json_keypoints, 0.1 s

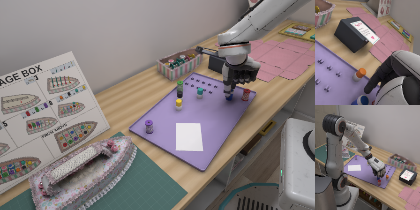R 386 -223 56, 0 -4 -100, -19 -98 4, 22, tips 21 36 177, 22 96 178, 9 62 105, -14 57 93, -30 55 85. Base. Camera 327 534 570, 36 -68 -64, -90 -42 -5
{"arm": {"points": [385.4, -217.6, 176.1, 389.5, -202.3, 55.3, 381.6, -243.1, 57.1], "thumb": [21.1, 36.3, 176.6], "index": [21.9, 96.0, 178.2], "middle": [9.2, 62.3, 105.1], "ring": [-13.9, 57.2, 93.4], "little": [-30.5, 55.5, 84.7]}, "base": [0.0, 0.0, 0.000]}

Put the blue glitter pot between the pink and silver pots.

{"arm": {"points": [385.3, -217.6, 176.0, 388.9, -204.6, 55.3, 381.9, -240.7, 56.8], "thumb": [21.1, 42.3, 176.6], "index": [20.9, 91.0, 178.2], "middle": [8.7, 62.4, 104.9], "ring": [-14.0, 57.5, 93.0], "little": [-30.2, 55.3, 84.3]}}
